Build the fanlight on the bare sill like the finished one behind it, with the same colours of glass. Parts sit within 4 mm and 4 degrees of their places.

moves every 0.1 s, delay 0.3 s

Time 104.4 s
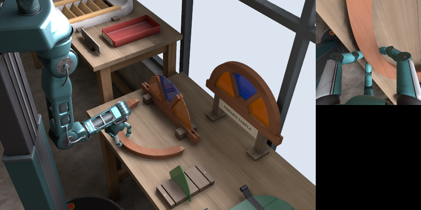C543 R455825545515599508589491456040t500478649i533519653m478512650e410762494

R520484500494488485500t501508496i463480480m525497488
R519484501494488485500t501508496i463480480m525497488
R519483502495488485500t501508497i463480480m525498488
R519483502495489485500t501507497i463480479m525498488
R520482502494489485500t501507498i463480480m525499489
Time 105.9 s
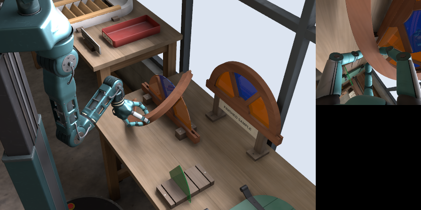C543 R486795548575566507563426523041t500477649i533519653m478512650e416762497

R513474505491490487500t502506498i462481479m525501490
R512474505490490488500t502506498i462481479m525501490
R512474505490490488500t502506498i462481479m525501490
R511475506489490488500t502506498i462481479m524501490
R510476506488490489500t502506498i462481479m524501490
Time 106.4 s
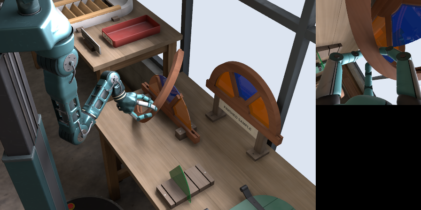C543 R494781551587548512538420546040t500477649i533519653m478512650e418763500

R509477506488491490500t502506498i462481479m524501490
R508478506488491490500t502507498i462481479m524501490
R508478506487491490500t502507498i462481479m524501490
R507480505487491491500t502507497i462481478m524501490
R507481506486492491500t502507497i462481478m524501490
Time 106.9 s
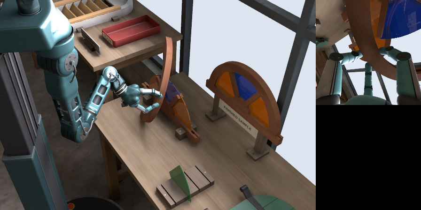C543 R500769554592534519513428568040t500477650i533519652m479512650e420763502

R507481506486492491500t502507497i462481478m524501490
R507482506486492491500t502506498i462481479m524501490
R507483506485493491500t502506498i462481479m524501490
R506484507485494491500t502506497i462481479m524501490
R506485508485494491500t502507497i462481479m524501490
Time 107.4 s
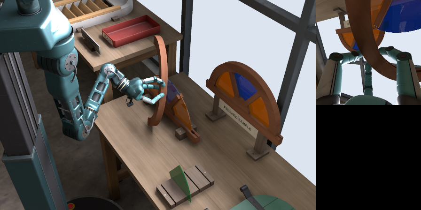C543 R504758558593525527489448585040t500477650i533519652m479512650e421762504

R506486509485494492500t502507497i462481479m524501490
R506486510485494491500t502506498i462481479m524501490
R506487512485494490500t502506498i462481479m524501490
R506488514486494490500t502506498i462481479m524501490
R505489516486494490500t502507497i462481479m524501490
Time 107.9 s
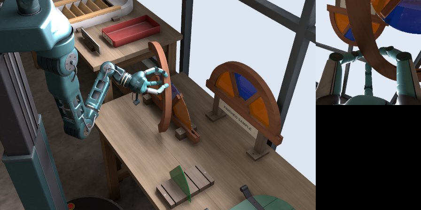C543 R507751561593519532474474593040t500477650i533519652m479512650e422762506

R504490518486494490500t502507497i462481479m524501490
R503492520486493490500t502507497i462481479m524501490
R503493522486493490500t502507497i462481479m524501490
R502497523486493490500t502507497i462481479m524501490
R500501525486492490500t502507497i462481479m524501490
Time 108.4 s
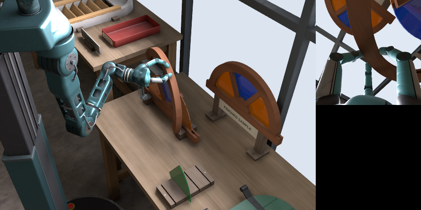C543 R511744570592512538461510592040t500477650i533519652m479512650e423762509

R499506527487491491500t502506498i462481479m524501490
R498509526488491492500t502506498i462481479m524501490
R498507517493494495500t502506497i462481479m524501490
R499503506t502507497i462481479m524501490
Rt502507497i462481479m524501490
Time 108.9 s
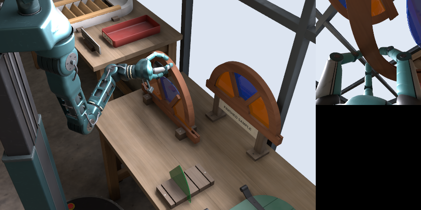C543 R511744583587508548453540579040t500477650i533519652m479512650e424762512

Rt502506497i462481479m524501490
Rt502506497i462481479m524501490
Rt502506497i462481479m524501490
Rt502507498i462481479m524501490
R500498499t502506498i462481479m524501490
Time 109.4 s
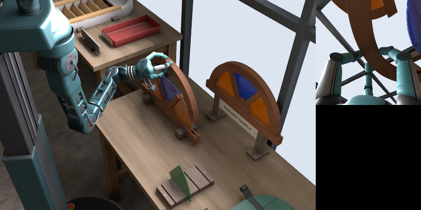C543 R511746588585507552451547574040t500477649i533519652m479512650e425761512

Rt502506498i462481479m524501490
Rt502507497i462481479m524501490
R499499499t502507497i462481479m524501490
Rt502507497i462481479m524501490
R499505503499499499500t502507497i462481479m524501490
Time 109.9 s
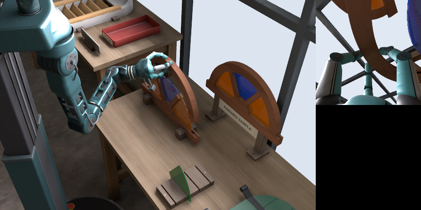C543 R511746588585507552451547574040t500477650i533519652m479512650e425761512

R499515508497498498500t502507497i462481479m524501490
R499521509496497497500t502507497i462481479m524501490
R499520505t502507497i462481479m524501490
R499515501t502507497i462481479m524501490
R499510499t502507497i462481479m524501490
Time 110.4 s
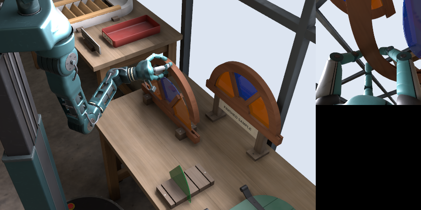C543 R511750590584507553451550571040t500477650i533519652m479512650e425761512

R500505499t502507497i462481479m524501490
Rt502507497i462481479m524501490
R500500500t502507497i462481479m524501490
Rt502507497i462481479m524501490
Rt502507497i462481479m524501490
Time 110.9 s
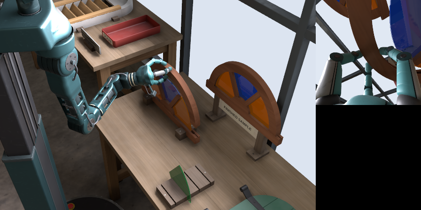C543 R511756590584507554450551570040t500477650i533519652m479512650e425762512

Rt502507497i462481479m524501490
Rt502507497i462481479m524501490
R500500500500501501500t502507497i462481479m524501490
R500502500499501502500t502507497i462481479m524501490
R500504500498502502500t502507497i462481479m524501490
R499505500t502507497i462481479m524501490
R499507500499501501500t502507497i462481479m524501490
R499509500t502506497i462481479m524501490
